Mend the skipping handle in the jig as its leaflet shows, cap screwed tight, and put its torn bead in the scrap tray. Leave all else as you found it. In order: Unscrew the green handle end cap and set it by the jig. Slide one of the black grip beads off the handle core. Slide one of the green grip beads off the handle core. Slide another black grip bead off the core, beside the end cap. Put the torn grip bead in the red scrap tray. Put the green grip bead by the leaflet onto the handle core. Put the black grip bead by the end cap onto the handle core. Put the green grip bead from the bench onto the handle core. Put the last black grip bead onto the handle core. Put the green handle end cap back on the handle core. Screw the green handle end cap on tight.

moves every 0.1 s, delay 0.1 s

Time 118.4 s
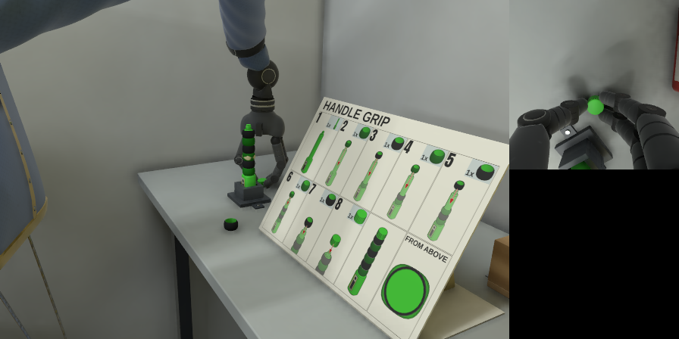C518 R504598539500600500598500479017t500478676i515518677m485518678e489462441

R500500499500499500500t500497499i500504500m500505500
Rt500491501i500511501m500512501
Rt500490501i500513501m500513501
Rt500493501i500513501m500513501
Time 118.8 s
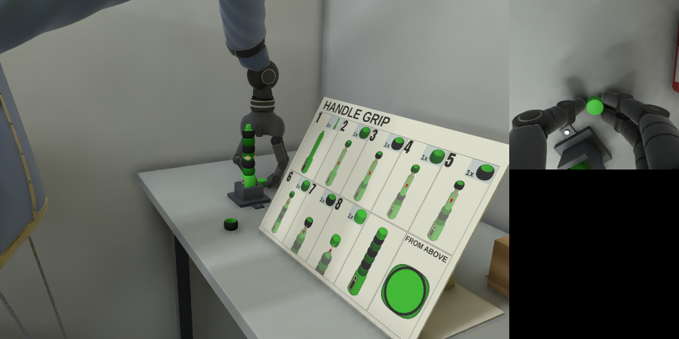C518 R504598539500600500598500480031t500471676i515525677m485526677e489462441

R500493499501500499500t500497501i500509501m500508501
R499479499i500502501m500502501
R498463497504502497500t500507498i500492499m500492499
R496454494509503494500t500515496i500485497m500485497
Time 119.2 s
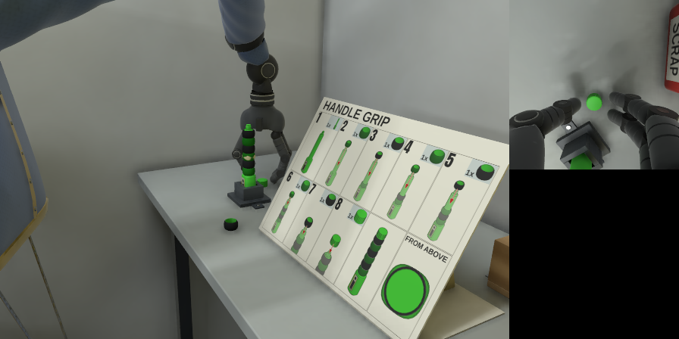C518 R504591538502600502598498479038t500469676i515530678m485530678e488456437

R496450492512504491500t500501500i500499500m500499500
R496449491514505490500t500496502i500503501m500502501
R495451491514505490500
R495452491514505490500
